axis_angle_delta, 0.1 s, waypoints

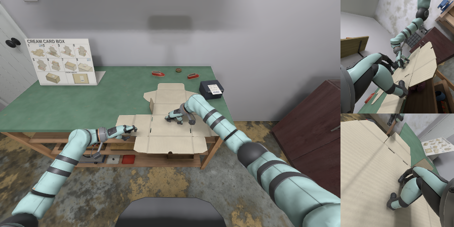R 540 -14 819, 0 0 -100, 26 97 0, 22, tips 13 15 90, 14 62 90, 5 37 58. L 436 185 867, 26 -59 -77, -31 70 -64, 26, tips 13 -13 91, 14 -66 92, 5 -37 62. Base. Head 1 44. Camera 125 2 1390, 65 1 -76, 1 -100 0

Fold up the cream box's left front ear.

right position: 0.0 -0.1 -0.4; rotation: -0.36 0.38 -0.85 0.4; gripper: 2.3; thumb: 0.0 0.0 0.1; index: 0.0 0.2 0.1; middle: 0.0 0.0 0.2
left position: 0.0 0.0 0.0; rotation: 0.55 0.69 -0.46 0.3; gripper: 2.6; thumb: 0.0 0.0 0.0; index: 0.0 0.0 -0.1; middle: 0.0 0.0 0.0
base: 0.0 0.0 0.0
head: -0.3 0.0
